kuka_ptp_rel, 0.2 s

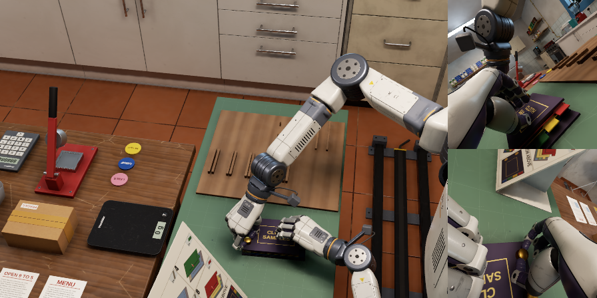R joints 91 43 -122 95 97 -23 -13, 553 -145 25, 0 0 -100, 53 85 0, 7, tips 18 31 106, 19 61 108, 7 45 63, -10 42 56, -22 42 51. L joints 17 4 -72 101 -52 -53 67, 444 -180 49, 64 -30 -71, -64 31 -70, 14, tips 15 -33 124, 21 -62 126, 4 -62 125, -12 -63 122, -28 -65 109. Torso joints 687. Base. Camera 378 761 1304, 17 -69 -71, -98 -20 -4

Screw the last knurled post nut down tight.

R: PTP_REL {A1 4.78, A2 -1.48, A3 -6.37, A4 3.44, A5 -17.98, A6 2.72, A7 26.90}
R: GRIP(0.0)
R: SET_thumb({thumb_x -0.5, thumb_y -1.4, thumb_z 0.5})
R: SET_index({index_x -1.1, index_y 0.6, index_z 0.5})
R: SET_ring({ring_x -0.9, ring_y 0.7, ring_z -0.8})
L: PTP_REL {A1 0.17, A2 -0.12, A3 0.04, A4 0.51, A5 0.56, A6 -0.41, A7 -0.74}
L: GRIP(41.1)
SET_torso({t1 -4.0})
